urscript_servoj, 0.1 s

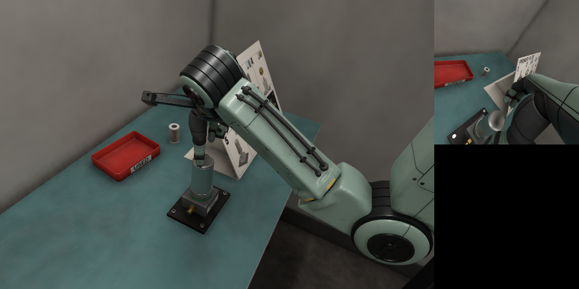R joints 8 0 124 -38 -109 58, 449 -167 210, 0 0 -100, 11 -99 0, 66, tips 20 14 149, 31 98 150, 8 99 150, -14 48 80. Torso joints 825. Camera 326 337 636, 14 -77 -63, -96 -25 9
servoj([0.1390, -0.0066, 2.1645, -0.6609, -1.8986, 1.0201])
rq_move(109)
set_thumb([0.020, 0.014, 0.149])
set_index([0.031, 0.098, 0.150])
set_middle([0.008, 0.099, 0.150])
set_ring([-0.014, 0.048, 0.080])
set_torso([0.825])

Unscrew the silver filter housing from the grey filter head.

servoj([0.1366, -0.0110, 2.0835, -0.6730, -1.8753, 1.1384])
